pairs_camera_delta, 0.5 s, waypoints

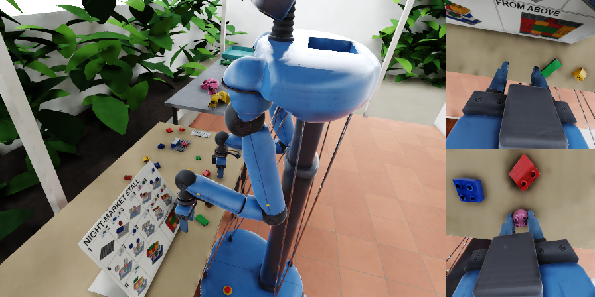R -15 137 1386, -5 83 55, -6 -55 83, 30. L -141 296 1013, -5 84 55, 28 -51 81, 50. Base. Camera 898, 5 -83 -55

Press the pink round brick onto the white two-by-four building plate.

R: position x=-19 y=-34 z=+14 rotation rx=-0.2 ry=+0.3 rz=+0.3 grip=-30 | L: position x=+0 y=+0 z=+0 rotation rx=+0.1 ry=-0.1 rz=+0.0 | base forward=+0 left=+0 turn_left=-0.1
